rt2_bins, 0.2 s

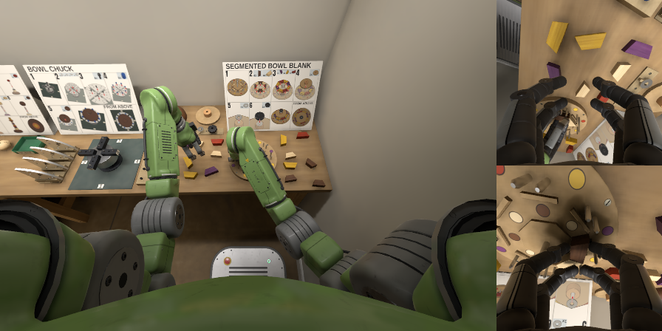R 532 32 47, 40 5 -92, -20 98 -4, 25, tips 18 -20 147, 18 21 146, -18 9 142, -18 -9 142. L 516 207 113, 8 -15 -99, 92 38 2, 36, tips 18 26 147, 18 -26 146, -18 -26 147, -18 26 146. Base. Head 0 60. Camera 99 1 712, 49 0 -87, 0 -100 0

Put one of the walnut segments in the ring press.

0 128 128 135 128 128 128 201 128 128 128 128 128 128 128 129 128 128 127 128 138 112 121 113 121 75 182 128 128 128 128 128 128 128 128 128 128 128 128 128 128 128 128 128
